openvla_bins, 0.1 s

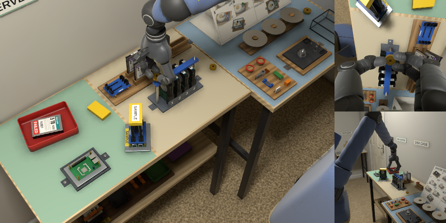R -34 -112 1385, 0 61 79, -67 -59 45, 14, tips 0 -21 158, 15 15 160, -15 16 160. Camera 1170, 0 -61 -79

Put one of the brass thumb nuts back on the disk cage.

128 128 128 128 128 128 0 128 128 128 128 128 128 128 128 128
